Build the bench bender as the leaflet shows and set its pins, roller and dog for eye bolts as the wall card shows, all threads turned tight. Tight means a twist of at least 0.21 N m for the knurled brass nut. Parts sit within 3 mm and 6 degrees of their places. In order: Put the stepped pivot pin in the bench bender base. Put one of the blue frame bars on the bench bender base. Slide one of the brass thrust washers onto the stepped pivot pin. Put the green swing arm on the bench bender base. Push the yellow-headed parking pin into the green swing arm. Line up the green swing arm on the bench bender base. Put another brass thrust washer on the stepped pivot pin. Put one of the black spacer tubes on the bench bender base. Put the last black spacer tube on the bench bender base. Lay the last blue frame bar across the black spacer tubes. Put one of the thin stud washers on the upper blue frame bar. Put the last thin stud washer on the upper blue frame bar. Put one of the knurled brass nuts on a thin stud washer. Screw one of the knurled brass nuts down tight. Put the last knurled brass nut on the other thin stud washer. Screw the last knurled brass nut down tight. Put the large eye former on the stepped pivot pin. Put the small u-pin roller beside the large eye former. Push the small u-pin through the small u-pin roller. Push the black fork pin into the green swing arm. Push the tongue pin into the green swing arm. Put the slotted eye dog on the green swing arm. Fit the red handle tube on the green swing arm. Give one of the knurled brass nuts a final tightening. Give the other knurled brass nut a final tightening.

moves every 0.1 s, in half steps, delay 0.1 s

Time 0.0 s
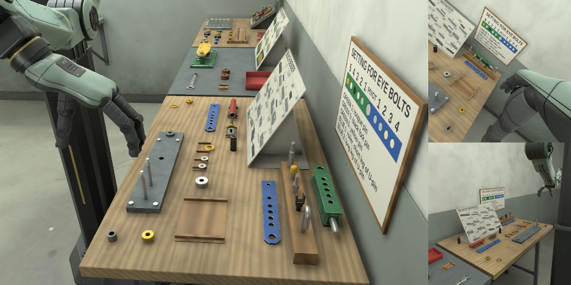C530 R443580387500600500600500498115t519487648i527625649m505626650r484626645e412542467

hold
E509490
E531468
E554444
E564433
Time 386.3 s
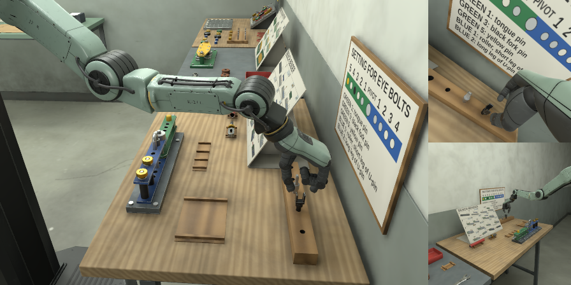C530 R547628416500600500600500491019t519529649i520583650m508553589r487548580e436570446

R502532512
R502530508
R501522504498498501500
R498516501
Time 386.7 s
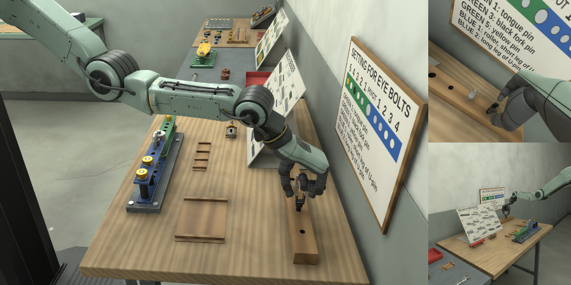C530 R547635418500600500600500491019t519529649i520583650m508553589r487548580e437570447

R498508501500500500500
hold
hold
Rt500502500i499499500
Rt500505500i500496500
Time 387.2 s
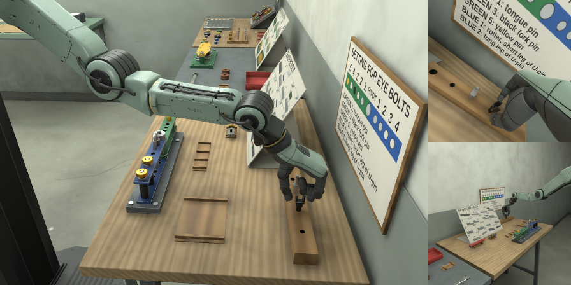C530 R547637418500600500600500491019t519530649i520583650m508553589r487548580e437570447

hold
Rt500504500i500496500
Rt500504500i500496500
Ri500496500
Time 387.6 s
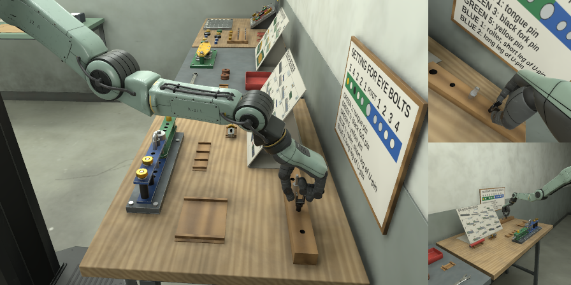C530 R547637418500600500600500491011t519535649i520578650m508553589r487548580e437570447

Rt500503500i501496500
Rt500504500i501495500
Rt500499500i500499500
Rt500505498i500495498m500500499r500500498
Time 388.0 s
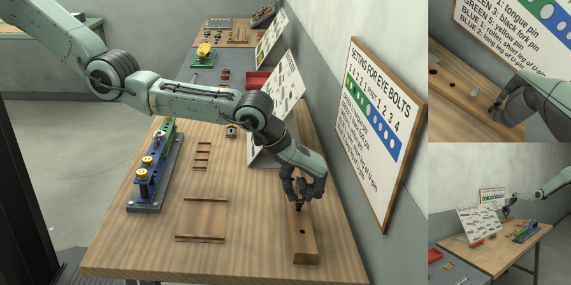C530 R547637418500600500600500491008t519537649i521575650m507553589r487548580e437570447

Rt501511497i501489497m501500496r500500496
Rt502515496i502486496
Ri502487496m500500496r500500496
R500500500t501515496i502486496m500500496r500500497
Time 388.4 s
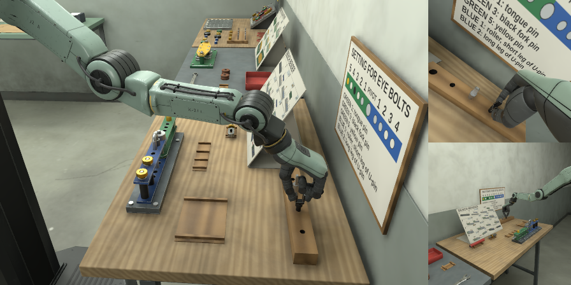C530 R547637418500600500600500491006t520538648i521574650m508553585r487548576e437570447

Rm500500496r500500497
Rm500500496r500500497
Rt502514496m500500496r500501497
R500498500
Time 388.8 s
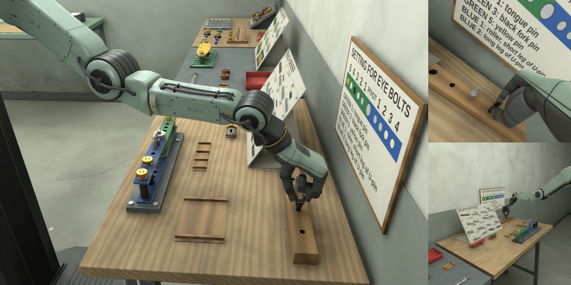C530 R547637418500600500600500491006t519539648i521574650m508553581r487548572e437569447

R500484500m500500497r500501497
R500468500m500501497r500501497
R498462501
R496462506
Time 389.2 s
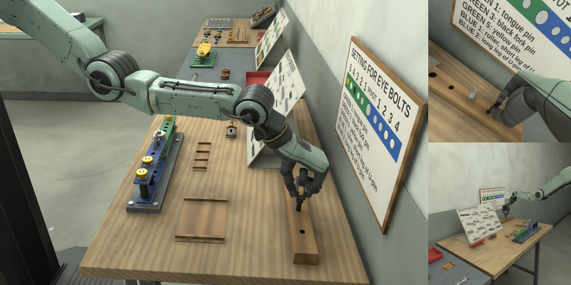C530 R547632418500600500600500491006t519539648i521574650m508554577r487550568e436571447

R480470521m500500499r500502499
R462482538
R449490550
R445488556
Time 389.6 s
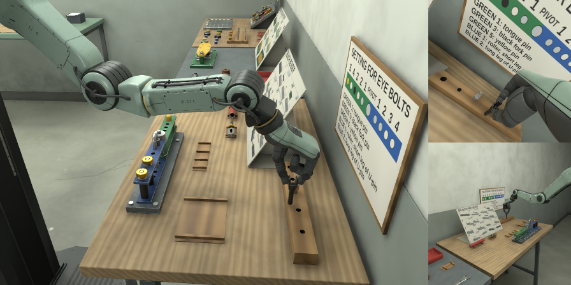C530 R541627424500600499600500491006t519539648i521574650m508554576r487552567e431577450

R440490562
R434492568
R427490572
R424488576
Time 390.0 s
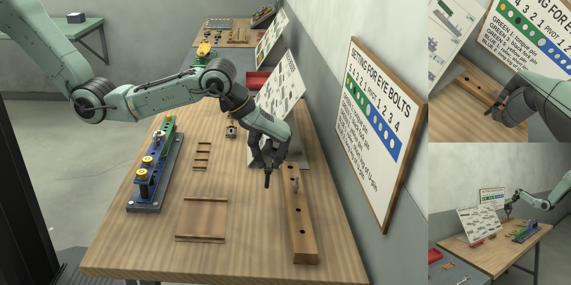C530 R527625438500600499600499491006t519539648i521574650m508554576r487552567e419591459

R426488575
R426490575
R426490575
R426490575
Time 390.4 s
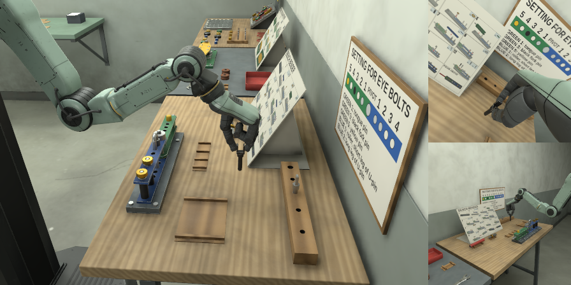C530 R508621457501600499600499491006t519539648i521574650m508554576r487552567e401602469

R426490575
R426488575
R428488574
R428490574
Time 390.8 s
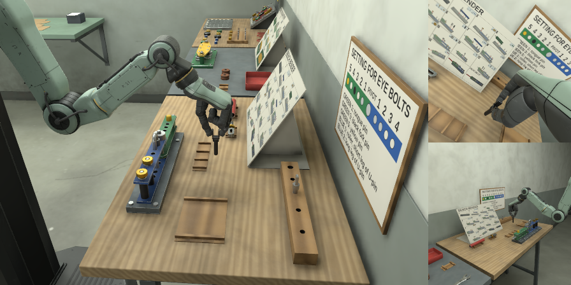C530 R492619473501600499600499491006t519539648i521574650m508554576r487552567e388607475

R426490575
R426488575
R426488575501500502500
R426490577
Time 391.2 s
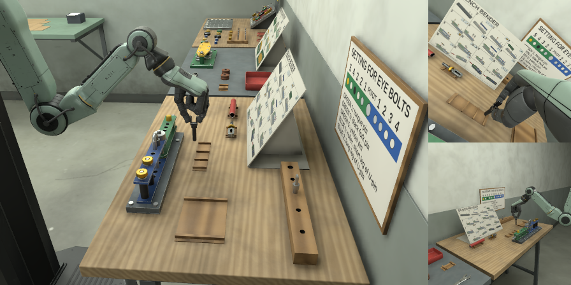C530 R477616488501600499600499491006t519539648i521574650m508554576r487552567e379610478

R428490574
R431488571
R435490565
R445496556
